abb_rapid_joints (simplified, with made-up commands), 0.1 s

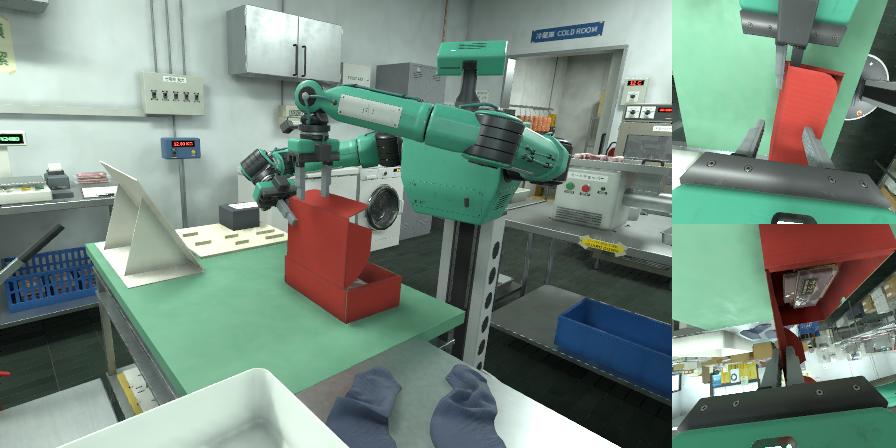R joints 70 55 -68 101 -59 54 -51, 613 -154 180, 11 84 -53, -99 13 0, 8. L joints 99 2 -82 69 96 -101 -32, 617 -92 255, -1 0 -100, -98 19 1, 56. Torso joints 620. Base. Camera 1260 537 427, -73 -63 -26, -66 75 4
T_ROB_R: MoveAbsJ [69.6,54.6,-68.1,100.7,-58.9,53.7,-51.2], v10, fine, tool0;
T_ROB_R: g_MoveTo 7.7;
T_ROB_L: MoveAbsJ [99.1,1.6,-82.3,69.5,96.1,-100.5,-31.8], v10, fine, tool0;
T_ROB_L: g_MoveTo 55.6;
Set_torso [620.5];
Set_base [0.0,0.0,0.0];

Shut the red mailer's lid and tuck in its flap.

T_ROB_R: MoveAbsJ [69.7,55.3,-67.9,101.0,-58.7,53.9,-51.0], v30, fine, tool0;
T_ROB_R: g_MoveTo 5.3;
T_ROB_L: MoveAbsJ [98.6,2.0,-82.6,70.8,95.8,-100.0,-31.1], v60, fine, tool0;
T_ROB_L: g_MoveTo 55.5;
Set_base [-0.1,0.0,0.0];
